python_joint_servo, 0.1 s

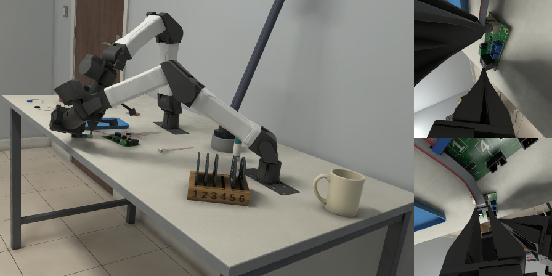R joints 17 8 118 31 104 30, 402 -215 32, 44 -12 -89, 27 96 0, 16. L joints 40 63 56 7 54 50, 467 -206 27, 12 -87 -47, 23 49 -84, 0. Camera 826 1119 387, -54 -81 -25, -84 53 11
right.servo_j([0.305, 0.138, 2.057, 0.541, 1.824, 0.523])
right.gripper.move(0.016)
left.servo_j([0.695, 1.091, 0.981, 0.125, 0.937, 0.871])
left.gripper.move(0.000)

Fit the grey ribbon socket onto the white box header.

right.servo_j([0.305, 0.139, 2.060, 0.536, 1.824, 0.520])
right.gripper.move(0.006)
